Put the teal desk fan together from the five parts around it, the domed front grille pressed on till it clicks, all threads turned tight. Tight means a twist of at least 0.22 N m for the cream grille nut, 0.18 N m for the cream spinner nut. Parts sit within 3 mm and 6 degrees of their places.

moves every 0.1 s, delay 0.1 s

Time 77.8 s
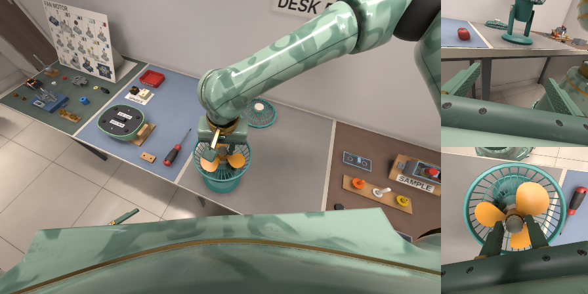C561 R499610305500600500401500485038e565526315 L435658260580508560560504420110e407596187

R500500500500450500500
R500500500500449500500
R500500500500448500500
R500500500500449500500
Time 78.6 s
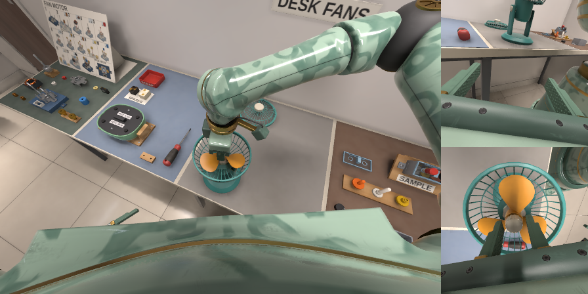C561 R499610306500600500505500400038e569538315 L435658260580508560560504420110e406596186

R500500500500448500500e504517499
R500500500500449500500
R500500499500449500500
R500499500501449500500
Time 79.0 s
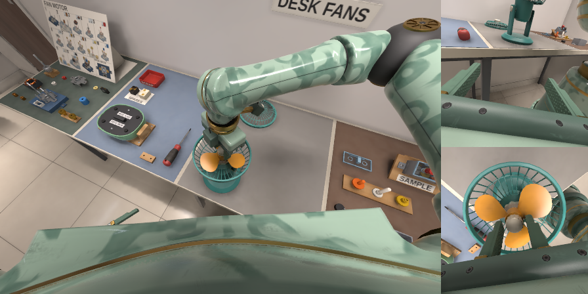C561 R499610305500600500575500434038e570545315 L435658260580508560560504420110e406596186

R500499500501449500500
R501500500500449500500
R500500499500448500500e502517497
R500500499500448500500
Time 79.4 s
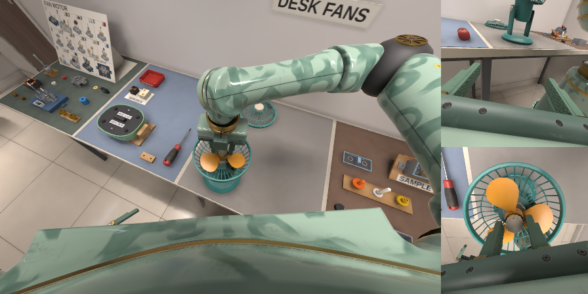C561 R499610306500600500600500507038e571551314 L435658260580508560560504420110e406596186

R500500500500448500500
R500500500500449500500
R500500500501449500500
R500500500501449500500e500517496
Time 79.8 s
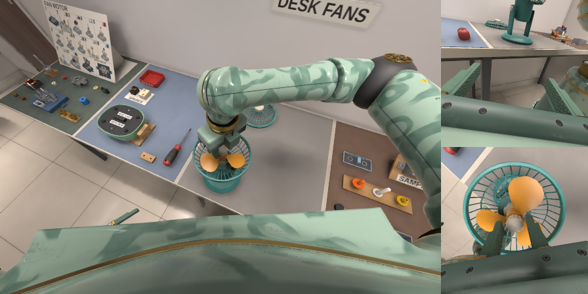C561 R499610306500600500565500576038e571557313 L435658260580508560560504420110e407596186

R500500500500448500500
R500500500500448500500
R500500500500449500500
R500500499500452500500
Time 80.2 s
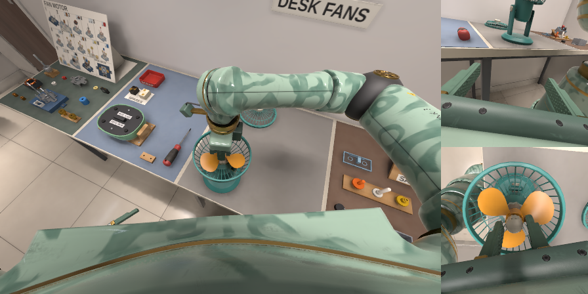C561 R499610306500600500482500598038e571564311 L435658260580508560560504420110e407596186

R500500499500471500500
R500499500500490500500
hold
hold
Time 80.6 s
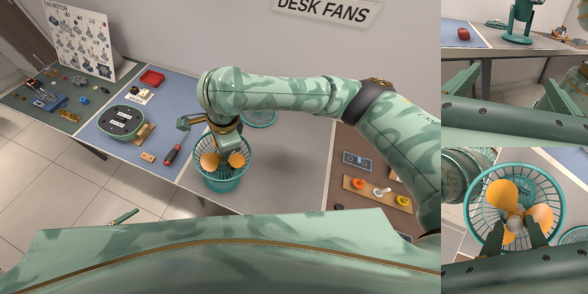C561 R499610306500600500465500594038e570565310 L435658260580508560560504420110e407596186

hold
R501500500500501500462
hold
hold
hold
